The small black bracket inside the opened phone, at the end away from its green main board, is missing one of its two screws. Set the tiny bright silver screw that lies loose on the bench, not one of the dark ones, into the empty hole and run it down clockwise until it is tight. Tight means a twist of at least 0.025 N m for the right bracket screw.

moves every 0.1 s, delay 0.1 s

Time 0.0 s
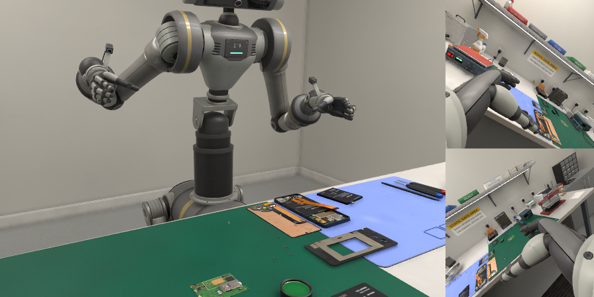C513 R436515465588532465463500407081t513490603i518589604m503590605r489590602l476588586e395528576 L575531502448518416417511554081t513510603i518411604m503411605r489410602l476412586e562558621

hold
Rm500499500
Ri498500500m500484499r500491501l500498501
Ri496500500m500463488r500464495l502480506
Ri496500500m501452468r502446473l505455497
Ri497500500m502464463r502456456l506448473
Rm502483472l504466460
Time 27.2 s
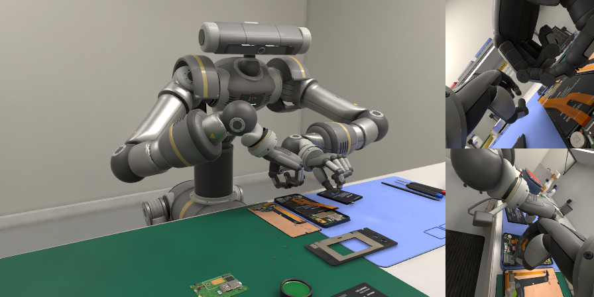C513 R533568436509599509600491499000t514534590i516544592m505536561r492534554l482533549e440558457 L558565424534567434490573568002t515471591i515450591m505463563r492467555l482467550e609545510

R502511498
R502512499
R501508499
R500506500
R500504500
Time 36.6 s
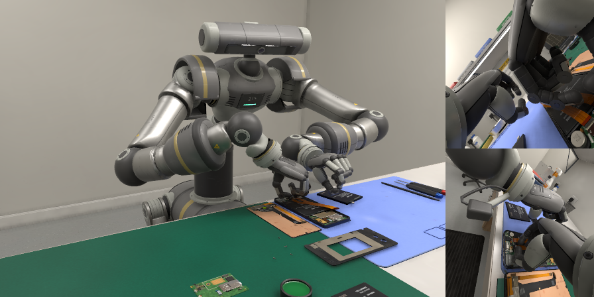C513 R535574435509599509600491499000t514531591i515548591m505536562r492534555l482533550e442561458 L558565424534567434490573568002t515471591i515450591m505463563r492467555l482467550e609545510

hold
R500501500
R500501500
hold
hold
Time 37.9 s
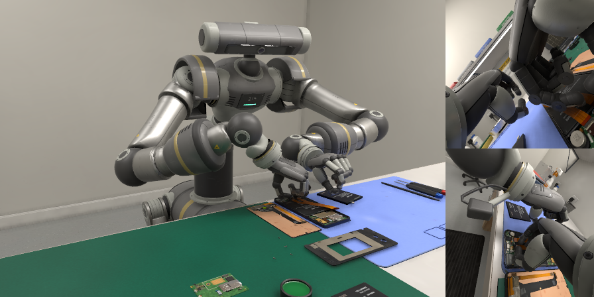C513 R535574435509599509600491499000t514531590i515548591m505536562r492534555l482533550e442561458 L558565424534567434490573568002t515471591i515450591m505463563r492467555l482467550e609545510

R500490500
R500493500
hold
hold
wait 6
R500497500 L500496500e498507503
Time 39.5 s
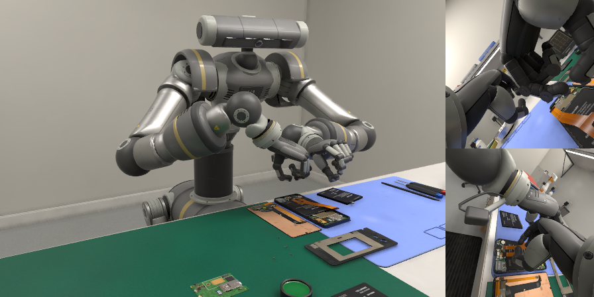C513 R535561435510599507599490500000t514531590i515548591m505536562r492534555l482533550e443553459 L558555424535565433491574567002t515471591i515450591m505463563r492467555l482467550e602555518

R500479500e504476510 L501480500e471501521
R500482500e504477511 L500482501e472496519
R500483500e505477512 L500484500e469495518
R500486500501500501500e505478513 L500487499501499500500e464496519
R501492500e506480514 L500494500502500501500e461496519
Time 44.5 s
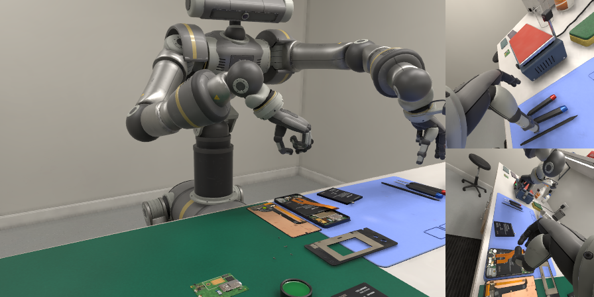C513 R535548435509599509600491500000t514531590i515548591m505536562r492534555l482533550e448535468 L623555455500600500416500446081t513510603i520413605m505410605r492467555l482467550e602493520

hold
hold
hold
hold
hold
hold
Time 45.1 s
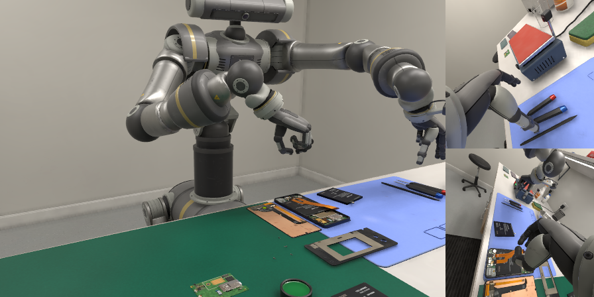C513 R535548435509599509600491499000t514531590i515548591m505536562r492534555l482533550e448535468 L623555455500600500416500446081t513510603i520413605m505410605r492467555l482467550e602493520

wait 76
Ri500500501
Rt500497504i499505506m500500504
Rt500486511i498516512m499504518
Rt500473514i500530513m498523536
Rt499465509i504534506m497545537
Rt499473503i505522501m500548524
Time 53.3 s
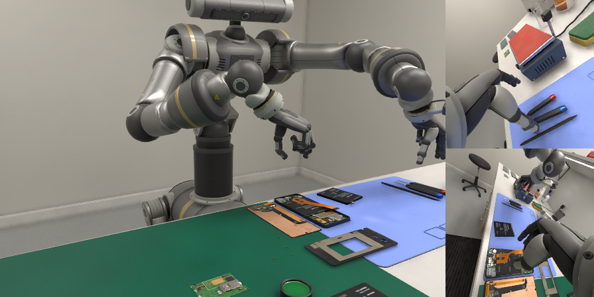C513 R535548435509599509600491499033t514513603i514571606m504546590r492534555l482533550e448535468 L623555455500600500416500446081t513510603i520412605m505410605r492467555l482467550e602493520

Rt499484499i505510499m502531507
Rt499493498i503505499m502515500
Rt499497499
hold
Rt500501500i500499500m501499500 Lt500498501i500501500
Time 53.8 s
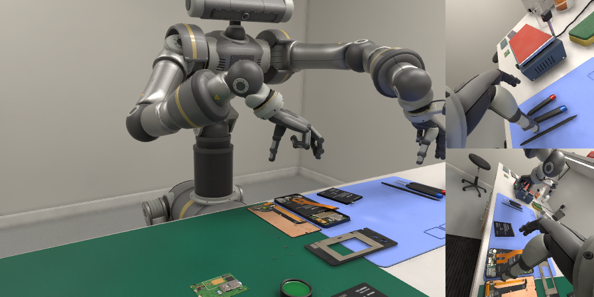C513 R535548435509599509600491500081t513490603i520589604m505589605r492534555l482533550e448535468 L623555455500600500416500446081t513510603i520412605m505410605r492467555l482467550e602493520

R503498500499502501500t500509501i500493501m501495500 L500502501t499492501i500504500m500504500
R508495501499506501500t500512501i500489501m500491500 L500504501t499488501i500507500m500507500
R511492501499508501500t500513501i500488501m500489501 L500506501t500487500i500507499m500510500
R512492501499508501500t500512500i500489500m500489500 L500507501t500489500i500506499m500511500
R512493500499508502500t500511500i500489500m500489500 L499507500t500489500i501507499m500511500
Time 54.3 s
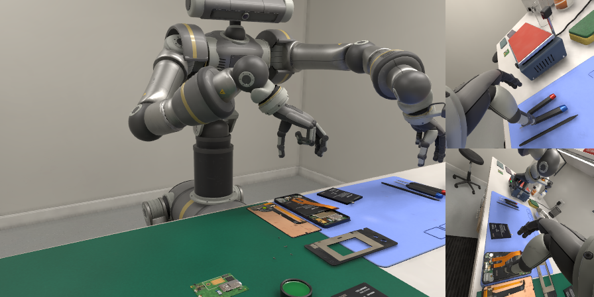C513 R539546435508599507599493491063t513502605i520577605m505579605r492534555l482533550e450535468 L623557455500600500416500446064t513497604i519422606m505419605r492467555l482467550e602494520

R511493501499508502500t500512500i500489500m500489500 L499506501t500489500i501508500m500511500
R511493501498507502500t500507500i500490500m500489500 L500506501t500488500i500511500m500511500
R511493501498508502500t500504500i500495500m500495500 L500506501t500488500i500511500m500511500
R512493500499508502500t500503500i500496500m500495500 L500506500500501500500t500490500i500511500m500512500
R512492500499508501500t500499500i500499500m500499500 L499506500t500498500i500511500m500512500
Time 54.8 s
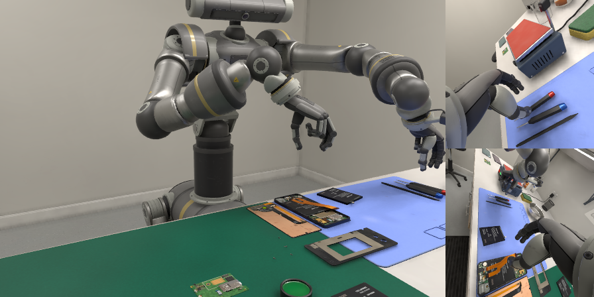C513 R545542435505600504597496476037t513515604i520563605m505565605r492534555l482533550e455533466 L622560456500600500416500446032t512481605i520436605m505436605r492467555l482467550e602496520

R511492500499508501500t500504499i500497499m500497499r500500499l500500499 L500507501t500497500i500505500m500505500
R511493501499508502500t500501500i500499500m500499500r500499500l500499500 L500507501t500498500i500505500m500504500
R512493501498508502500i500499500r500499500 L500506501t500495499i500501499m500501499
R512493501498507502500t500505500i500497500m500497500r500500499l500500499 L499506501t500499500i500502500m500502500
R511493501499507502500t500501500i500499500m500499500r500501500l500501500 L499506501t500499500m500501500
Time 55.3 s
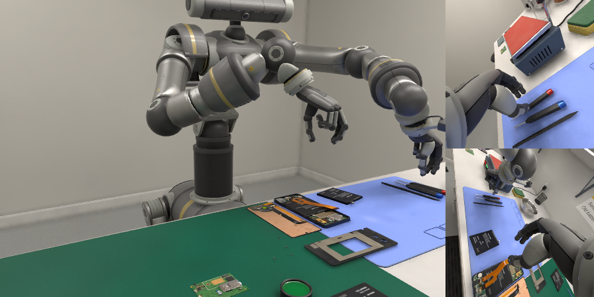C513 R551538435502600501593498463032t513517604i520561605m505562605r492533555l482532550e462531465 L622564456500600500415500447018t513475604i520445605m505445605r492467555l482467550e602498520

R511492500499508501500i500501500 L500506500t501496499i499503500m500503499r500499499l500500499
R509495500499506501500r500500501l500500501 L500505500t501500500i500501500m500501500r500499500l500500501
Lt500501500l500500501
Lm500499501r500500501l500500501
hold
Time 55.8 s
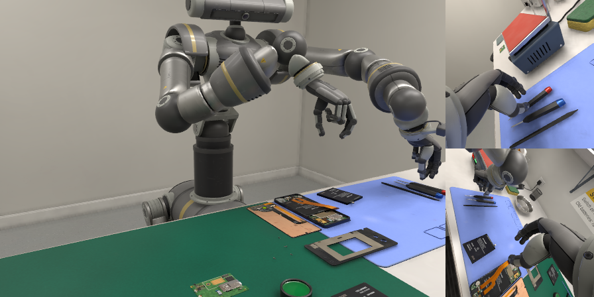C513 R555535435500600499589499454031t513518604i520561605m505561605r492534555l482533550e467529464 L622566456500600500415500447016t513475604i520446605m505446605r492466555l482467550e601499520

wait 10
L500501500
L501505500
L501510501
L501512501
L500510500
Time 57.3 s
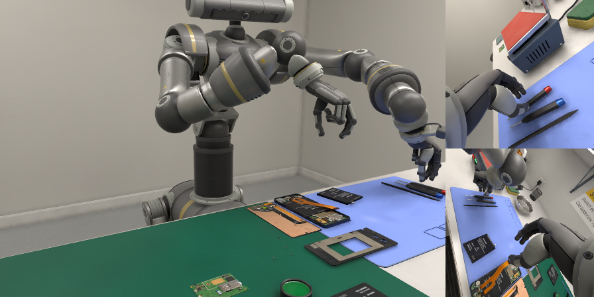C513 R555536435500600499589499454031t513518604i520561605m505561605r492534556l482533550e467529464 L622568457500600500415500447017t513476604i520446605m505446606r492466556l482467550e601501520

L500507499
L500505500
hold
hold
hold
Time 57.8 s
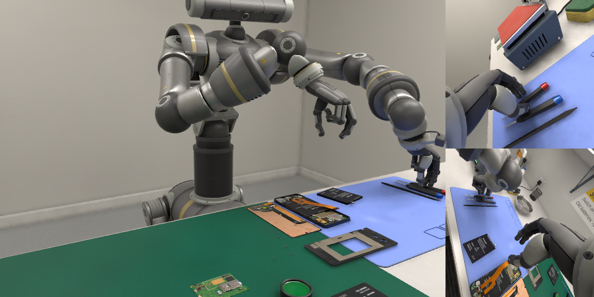C513 R555536435500600499589499454031t513518604i520561605m505561605r492534556l482533550e467529464 L622572457500600500415500447017t513476604i520446605m505446606r492466556l482467550e600503519

L500500500
L500501500
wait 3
L500501500
hold
hold
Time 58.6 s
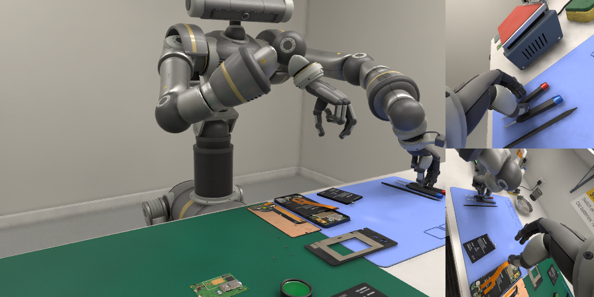C513 R555535435500600499589499454031t513518604i520561605m505561605r492534556l482533550e467529464 L622572457500600500415500447017t513476604i520446605m505446606r492466556l482467550e600503519

hold
L500501500
hold
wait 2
L500501500
hold
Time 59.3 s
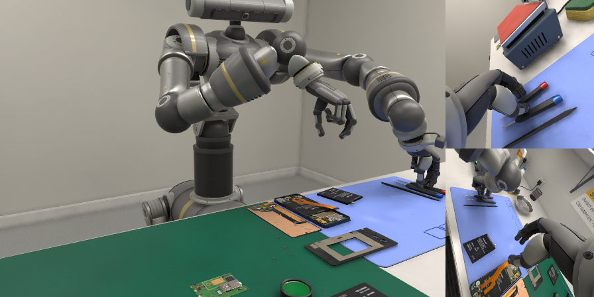C513 R555536435500600499589499454031t513518604i520561605m505561605r492534556l482533550e467529464 L622572457500600500415500447017t513476604i520446605m505446606r492466556l482467550e600503519

hold
hold
L500501500
L500502500
hold
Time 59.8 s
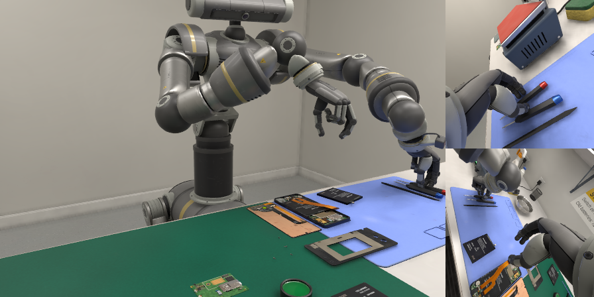C513 R555536435500600499589499454031t513518604i520561605m505561605r492534556l482533550e467529464 L622573457500600500415500447017t513476604i520446605m505446605r492466556l482467550e600504519

R500500500 Lm500499500
hold
hold
L500501500499500502500t500497500i500503500m500503500
L500501500498500504500t500496500i500505500m500505500
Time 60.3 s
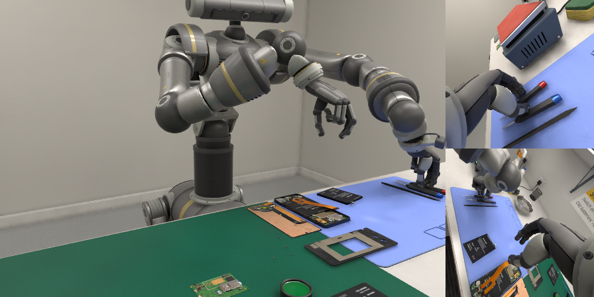C513 R555535435500600499589499454031t513518604i520561605m505561605r492534556l482533550e467529464 L622573457500600500416500447017t513476604i520446605m505446605r492466556l482467550e600504519

hold
R500500500 Lt500496500i500506500m500505500
L499502499t500501500i500507499m500501500
Li500507499
L499503499499501501500t500499499m500501499
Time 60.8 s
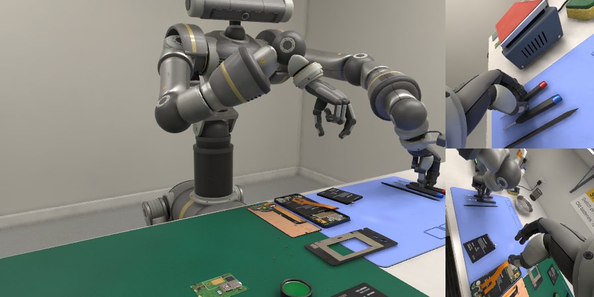C513 R555535435500600499589499454031t513518604i520561605m505561605r492534556l482533550e467529464 L623572457497600498416497446010t513473605i521450606m505450606r492466556l482467550e601503520

Lt501491498i499503499m500504499r500500499l500500499
Lt501485496i498505498m500506498r500500497l500500498
Lt502483495i498507497m499507497l501500498
Lt501489497i498507498m499505498l501500498
Lt501493498i499505498m499504498r500500498l501500498
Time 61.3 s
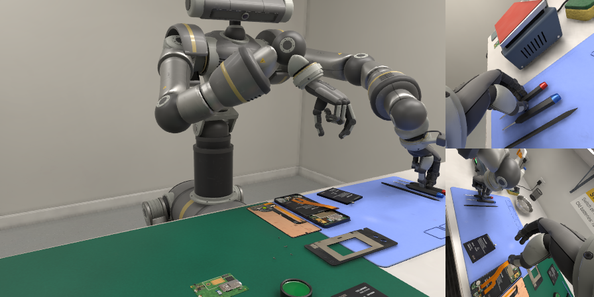C513 R555535435500600499589499454031t513518604i520561605m505561605r492534556l482533550e467529464 L623573457497600497415496447007t513471604i520451606m506451605r492466553l482467549e602503521

Lr500500498
Ll500499499
hold
hold
L499500500
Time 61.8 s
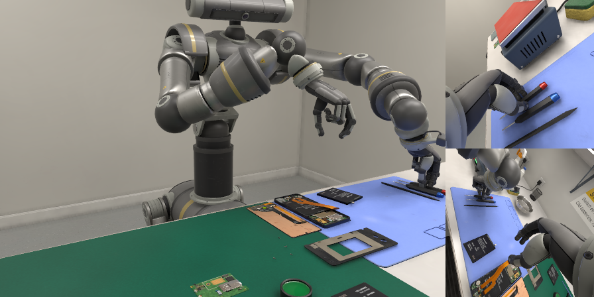C513 R555535435500600499589499454031t513518604i520561605m505561605r492534556l482533550e467529464 L623573457497600497415496447008t512472604i520452605m505451605r492466551l482467547e602503521

L499497500
L499494500
L500491500e500492499
L500490500i499502499r500499499l500500499
L500491500i500501500
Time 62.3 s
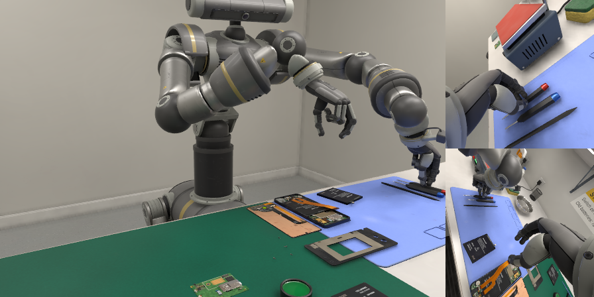C513 R555535435501600499589499454031t513518604i520561605m505561605r492534556l482533550e467529464 L622570457496600497415496447000t513467603i520455604m505455604r492466551l482466547e602501521

L500495500t500497499i500502500
Lt499503502i501500501m501499502r500501505l500501504
Lt499501502i500502501m501501502
L500500500i500503501m501502502
Lt500497501m500504500
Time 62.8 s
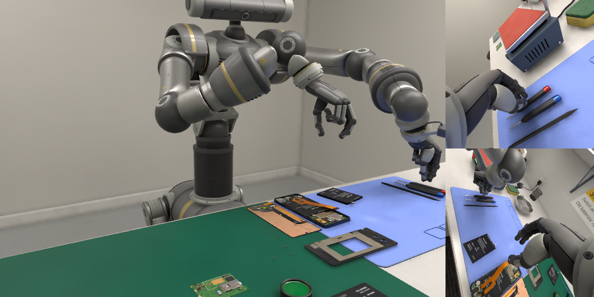C513 R555535435500600499589499454031t513518604i520561605m505561605r492534556l482533550e467529464 L622568456496600497415495447000t513467604i520456605m505455605r492466554l482467549e603500521

Lt500498499m500502499
Lt501492497i499505498m499504498r500500499l500500499
Lt501486494i498507497m499507496r500500497l501500498
Lt501493498i499503499m500504499
Lt501496499i499501499m500502499
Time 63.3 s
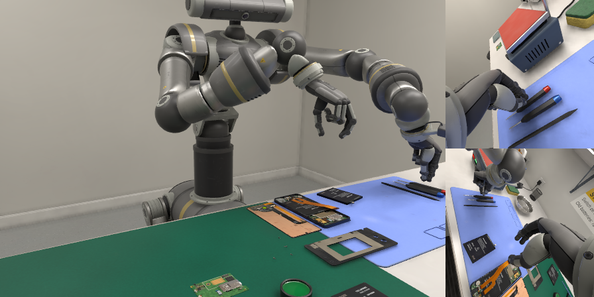C513 R555535435500600499589499454031t513518604i520561605m505561605r492534556l482533550e467529464 L622568456496600497415495447000t512464604i520459605m505459605r492466554l482467549e603500521

L500501500502500498500t501500500i500499500m500499500
L500502500503500496500t500506500i501491501m500492500r500500501l500500501
Lt500511500i501489500m500488500r500500502
Lt500511501i500489500m500489501
Lm500493500l500500501
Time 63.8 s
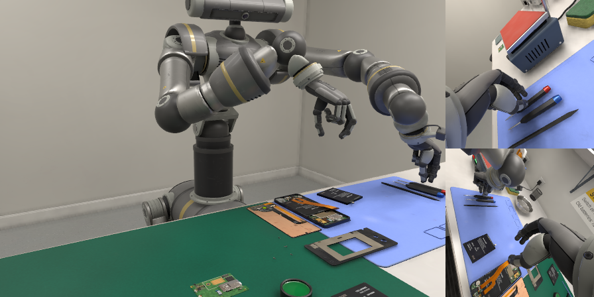C513 R555536435500600499589499454031t513518604i520561605m505561605r492534556l482533550e467529464 L623568457500600500415500447009t513471604i521450606m505450605r492467554l482467549e601500520

L500500500m500497500r500500501l500500501
hold
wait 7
L500504500
L500508500
L500510500
